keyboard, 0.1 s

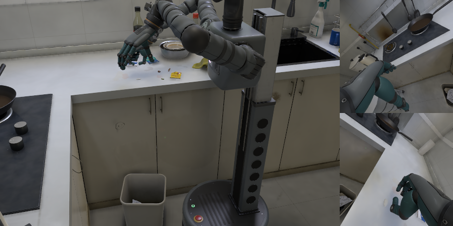R -173 675 1632, -3 100 0, -100 -3 -5, 8, tips 17 31 106, 18 64 108, 6 43 74, -10 40 66, -22 39 59. L -122 466 1161, 0 100 0, 90 0 43, 96, tips 15 12 123, 21 -106 124, 4 -106 125, -13 -107 122, -28 -104 102. Camera 1543, 0 51 86, 100 0 0

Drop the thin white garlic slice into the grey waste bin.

R> d1 f2 w1 e4 z11
